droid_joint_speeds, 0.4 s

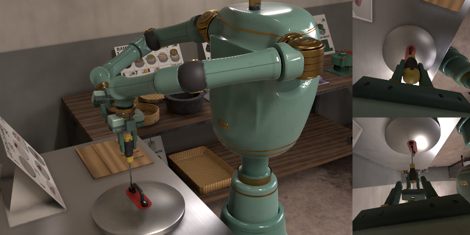R joints 54 66 -72 87 -56 68 56, 440 -267 268, 9 87 -48, -99 2 -16, 50. L joints 89 -14 -112 57 -105 83 -43, 451 -108 227, 0 -1 -100, -100 -2 0, 33. Torso joints 472. Base. Camera 874 1126 913, -40 -82 -41, -89 46 -3

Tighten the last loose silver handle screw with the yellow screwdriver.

[0.00, 0.00, 0.00, 0.00, 0.00, 0.00, 0.00, 0.55, -0.05, 0.01, 0.09, 0.00, -0.14, 0.08, 2.14, 1.00, 0.000, 0.000, 0.000, 0.000]
